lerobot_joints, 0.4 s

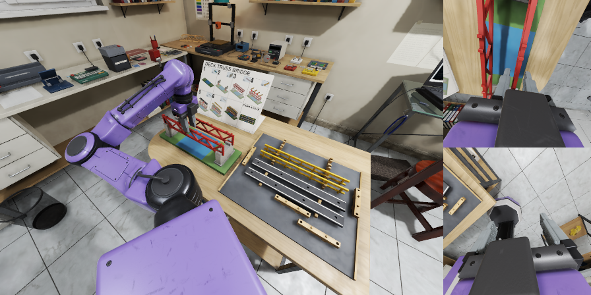R joints 164 55 41 115 93 113 -173, 397 -256 242, 0 0 -100, -1 -100 0, 94. L joints 97 132 107 120 -25 -144 -17, 198 570 150, 0 0 -100, -89 -46 0, 30. Torso joints 630. Head 62 47. Camera 87 71 546, 32 60 -73, 88 -47 0
{"right_j1.pos": 164.4, "right_j2.pos": 54.7, "right_j3.pos": 41.0, "right_j4.pos": 115.2, "right_j5.pos": 92.6, "right_j6.pos": 113.1, "right_j7.pos": -172.8, "right_grip.pos": 100, "left_j1.pos": 96.7, "left_j2.pos": 131.7, "left_j3.pos": 106.9, "left_j4.pos": 120.0, "left_j5.pos": -25.4, "left_j6.pos": -144.4, "left_j7.pos": -16.6, "left_grip.pos": 32, "t1.pos": 630.2, "pan.pos": 62.0, "tilt.pos": 46.9}

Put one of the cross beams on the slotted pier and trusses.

{"right_j1.pos": 164.4, "right_j2.pos": 54.7, "right_j3.pos": 41.0, "right_j4.pos": 115.2, "right_j5.pos": 92.6, "right_j6.pos": 113.1, "right_j7.pos": -172.8, "right_grip.pos": 100, "left_j1.pos": 79.0, "left_j2.pos": 122.6, "left_j3.pos": 123.1, "left_j4.pos": 120.2, "left_j5.pos": -20.8, "left_j6.pos": -136.7, "left_j7.pos": 9.7, "left_grip.pos": 32, "t1.pos": 630.2, "pan.pos": 61.9, "tilt.pos": 47.0}
